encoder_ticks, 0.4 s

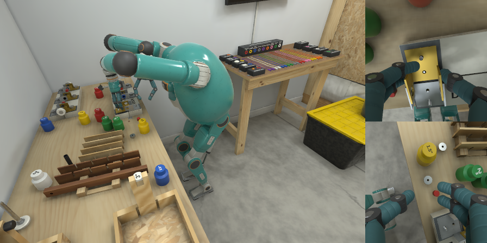R joints 130 35 -67 128 -94 81 -46, 315 104 1002, 28 33 -90, 95 -20 22, 34, tips 0 -26 145, 12 25 147, -12 25 147. L joints 134 40 -94 100 -69 76 -19, 442 -19 931, 0 1 -100, -22 -98 -1, 37, tips 0 28 145, 12 -17 144, -12 -35 147. Torso joints 401. Base. Camera 434 991 1443, -27 -77 -57, -92 38 -7
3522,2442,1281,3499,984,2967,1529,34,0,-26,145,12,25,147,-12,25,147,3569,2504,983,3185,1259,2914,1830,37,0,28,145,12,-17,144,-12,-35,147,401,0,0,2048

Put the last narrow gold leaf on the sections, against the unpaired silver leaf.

3522,2442,1281,3499,984,2966,1529,33,0,-26,146,12,25,147,-12,25,147,3564,2502,980,3186,1253,2909,1833,38,0,30,145,12,-19,144,-12,-36,147,401,0,0,2048
